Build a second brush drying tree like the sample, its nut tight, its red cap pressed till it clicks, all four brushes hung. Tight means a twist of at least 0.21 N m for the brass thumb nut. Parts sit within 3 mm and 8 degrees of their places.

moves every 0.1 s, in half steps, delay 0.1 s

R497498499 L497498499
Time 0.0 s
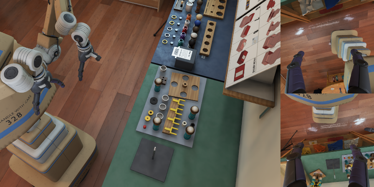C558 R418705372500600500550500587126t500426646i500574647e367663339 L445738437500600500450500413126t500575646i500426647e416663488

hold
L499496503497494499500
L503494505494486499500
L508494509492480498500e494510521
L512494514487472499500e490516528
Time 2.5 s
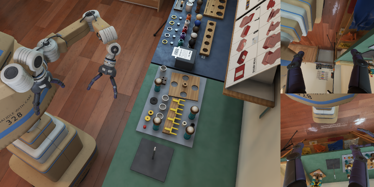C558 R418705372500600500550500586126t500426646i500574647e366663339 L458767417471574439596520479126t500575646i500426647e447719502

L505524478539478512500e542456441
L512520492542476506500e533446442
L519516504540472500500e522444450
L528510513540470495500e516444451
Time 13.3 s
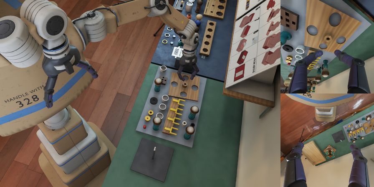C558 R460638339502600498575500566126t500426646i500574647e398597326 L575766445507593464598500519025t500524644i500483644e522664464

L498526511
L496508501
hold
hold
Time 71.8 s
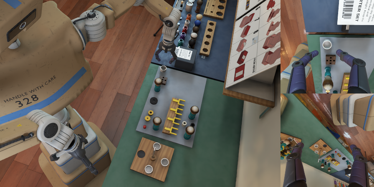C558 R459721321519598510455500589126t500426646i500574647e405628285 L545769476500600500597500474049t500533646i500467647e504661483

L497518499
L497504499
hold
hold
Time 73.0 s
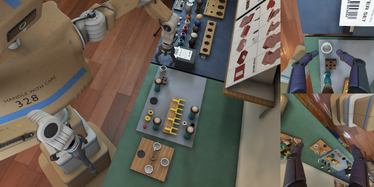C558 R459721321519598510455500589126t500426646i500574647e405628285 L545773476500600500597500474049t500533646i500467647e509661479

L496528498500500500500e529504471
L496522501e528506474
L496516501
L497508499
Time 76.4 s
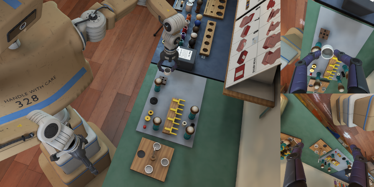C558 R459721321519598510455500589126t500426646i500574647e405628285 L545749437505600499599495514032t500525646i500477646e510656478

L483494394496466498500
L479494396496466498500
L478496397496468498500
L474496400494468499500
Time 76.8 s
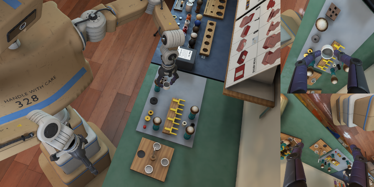C558 R459721321519598510455500589126t500426646i500574647e405628285 L542749417507600498593494535032t500525646i500477646e522659465

L470496400494466499500e545506420
L466496398496466498500
L465494401495468496500
L461496401493468497500e528498397
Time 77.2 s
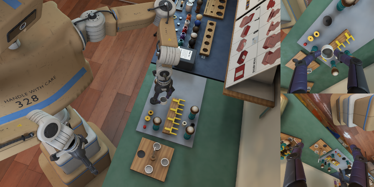C558 R459721321519598510455500589126t500426646i500574647e405628285 L534749392510599496580494560032t500525646i500477646e531661445

L458496403494468499500e521484387
L456494402494466499500e513472379
L455494403494466499500e504476382
L453494407493468497500e490482384
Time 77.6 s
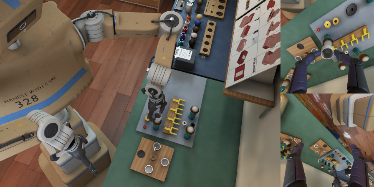C558 R459721321519598510455500589126t500426646i500574647e405628285 L527748372512599496565495576032t500525646i500477646e534656420

L449496409493470497500e479486389
L447504413493470500500e473500393
L445518414493470500500
L451542427494474499500
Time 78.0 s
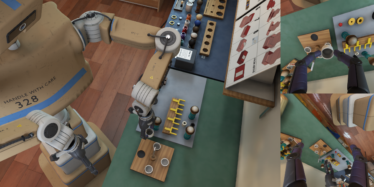C558 R459720321519598510455500589126t500426646i500574647e405628285 L516750352515599495546498589032t500525646i500477646e528656396

L459566441494478499500
L473580463494486499500
L487582484
L496566498
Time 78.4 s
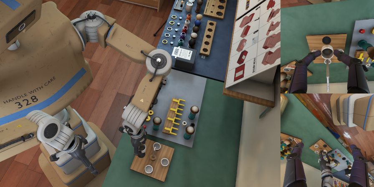C558 R459721321519598510455500589126t500426646i500574647e405628285 L510767343516599494535500594032t500525646i500477646e522669385

L498544504499500498500
L498522504
hold
L498498501
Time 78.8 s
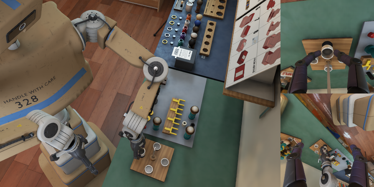C558 R459721321519598510455500589126t500426646i500574647e405628285 L510774343516599494535500594032t500525646i500477646e520673385

hold
hold
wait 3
L497508502502500499500
L496520501
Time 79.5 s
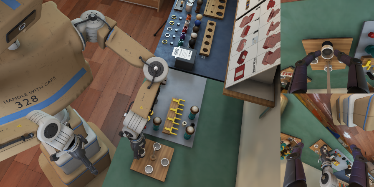C558 R459721321519598510455500589126t500426646i500574647e405628285 L510775343516599495535499594032t500525646i500477646e520674385

L496520501502500499500
L497514502
L497506502501500502500
L496500501502500506500
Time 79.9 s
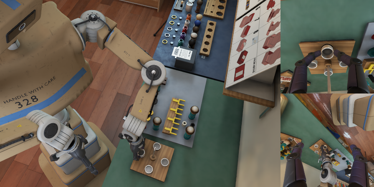C558 R459721321519598510455500589126t500426646i500574647e405628285 L510778343516599496535498594032t500525646i500477646e519676384

L498500501504500509500
L500500500505500511500
L502500499505500516500
L502500499505500516500
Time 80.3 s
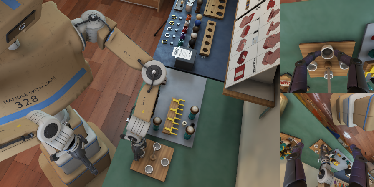C558 R459721321519598510455500589126t500426646i500574647e405628285 L510779343507600499535498593032t500525646i500477646e519676384

L503504501505500511500
L500506500502500506500
L498502501
L498498501
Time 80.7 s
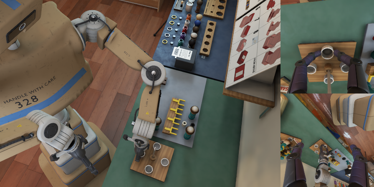C558 R459721321519598510455500589126t500426646i500574647e405628285 L511781343501600501535499593032t500525646i500477646e518677384

L498496501500500500500
hold
L497496499t500493498i500509498
Lt500498499i500503499
Lt500501500i500499500
L498494501t500503500i500497500
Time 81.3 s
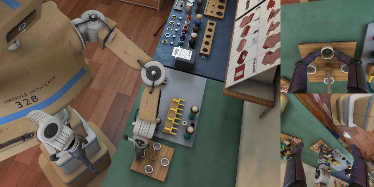C558 R459721321519598510455500589126t500426646i500574647e405628285 L511781343501600501535499593033t500526646i500476647e518677384

L498492501t500505500i500495500
L497484502t500506500i500494500
L497470502t500503500
L498446501i500498500
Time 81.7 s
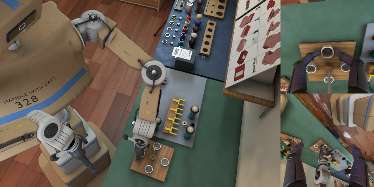C558 R459721321519598510455500589126t500426646i500574647e405628285 L511778343501600501536499593044t500531646i500470647e520675385

L498424501
L499408503
L507400507500502500500
L529408519499512498500e524434532
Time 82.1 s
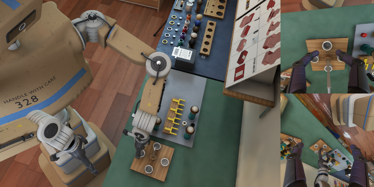C558 R459721321519598510455500589126t500426646i500574647e405628285 L511761343501600500536499593046t500532646i500469647e524664389

L553426532496524498500
L571456542494530499500
L580484548492532498500
L584496550491534497500
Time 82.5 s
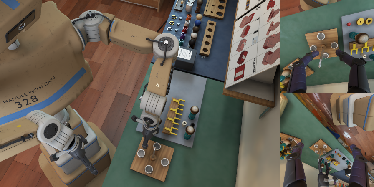C558 R459721321520598510455500589126t500426646i500574647e405628285 L524749350502600495552503585046t500531646i500469647e531656403

L582500549491536494500
L582500549491536494500
L582500549493534493500
L584498550492534491500
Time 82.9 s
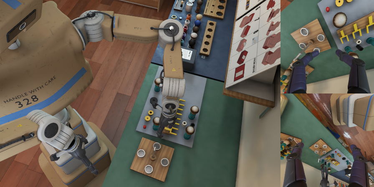C558 R459721321519598510455500589126t500426646i500574647e405628285 L543749361503599488573506568046t500532646i500469647e534656419

L581500550492534491500
L582500549491536489500e502498539
L582502549491536489500e500500529
L581514547491532489500e498512516
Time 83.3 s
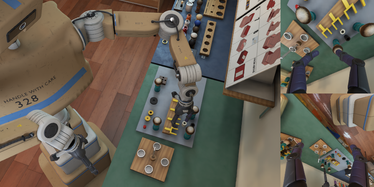C558 R459721321519598510455500589126t500426646i500574647e405628285 L564751373505598479590504543046t500532646i500469647e534656429

L572534543492530488500
L554556534493524490500
L533572521497514492500
L513560508499506496500
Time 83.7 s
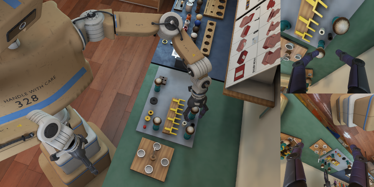C558 R459721321520598510455500589126t500426646i500574647e405628285 L577760380506596474596501528046t500532646i500469647e534663427

L499544503
L494522499
hold
hold
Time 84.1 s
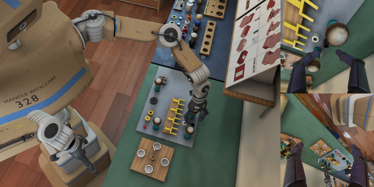C558 R459721321519598510455500589126t500426646i500574647e405628285 L578769381507596474597500526046t500532646i500469647e533668424

hold
L496496501
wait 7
L493512500t500495500i500505500
L492528498
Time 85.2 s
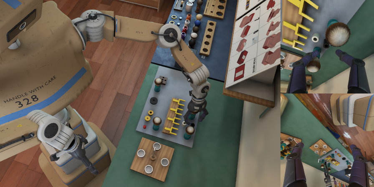C558 R459721321519598510455500589126t500426646i500574647e405628285 L578769381507596474597500526046t500531646i500469647e533669424

L494530499499500498500t500495500i500505500
L496526501t500493498i500511497
L496522501t500499500i500501500
L496516501
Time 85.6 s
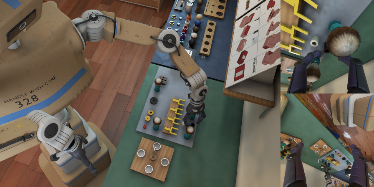C558 R459721321519598510455500589126t500426646i500574647e405628285 L577776380507596473597500526029t500524645i500478645e532674421

L496508501
hold
hold
hold
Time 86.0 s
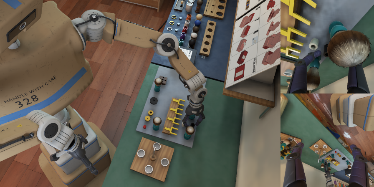C558 R459721321519598510455500589126t500426646i500574647e405628285 L577779380508596473597500526034t500525646i500475647e531675420

hold
Lt500496500i500505500
hold
Lt500495500i500505500
Lt500496500i500505500
Lt500496500i500505500
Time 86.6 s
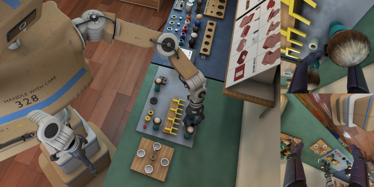C558 R459721321519598510455500589126t500426646i500574647e405628285 L577779380508596473597500526024t500521646i500480647e531675421

Lt500496500i500505500
Lt500496500i500505500
Lt500499500i500503499
Lt500496498i500507497
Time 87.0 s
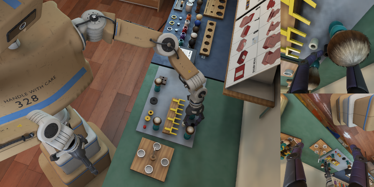C558 R459721321519598510455500589126t500426646i500574647e405628285 L577779380508596473597500526018t500518646i500483647e531675421

Lt500493497i500512495
Lt500491496i500512495
Lt500491497i500512496
hold
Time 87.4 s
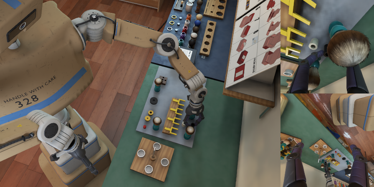C558 R459721321519598510455500589126t500426646i500574647e405628285 L577779380508596473597500526016t500517645i500485646e531675421

hold
L496474501i500513495
L496450501
L497428502
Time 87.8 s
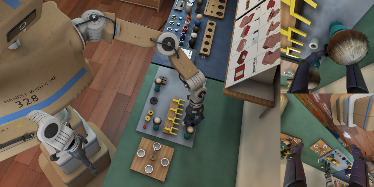C558 R459721321519598510455500589126t500426646i500574647e405628285 L577775380508596473597499526016t500517646i500484646e532671423

L496410501
L488402496
L478400488501502502500e502440521
L460412472501506502500e501446509
